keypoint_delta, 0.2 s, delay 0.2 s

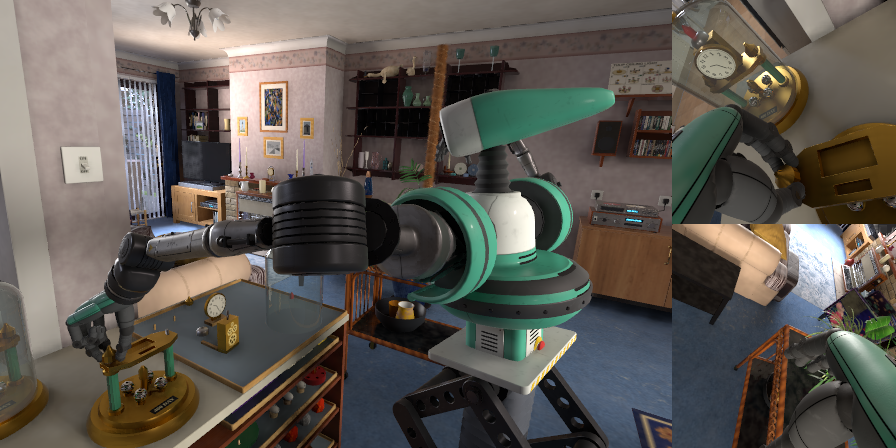R 400 50 1276, 1 100 0, -67 0 74, 96, tips 15 -12 123, 21 106 124, 4 106 125, -13 107 122, -28 104 102. L -374 373 574, 1 100 -1, 97 -1 -22, 14, tips 17 -32 124, 23 -61 125, 6 -63 125, -9 -40 62, -21 -39 56. Base. Camera 1332, 1 22 97, 100 -4 0

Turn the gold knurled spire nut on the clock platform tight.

R499500500t500500500 L498499499479500494520500508t499486495i500504499m500508497r499500496l500500498 B500500500
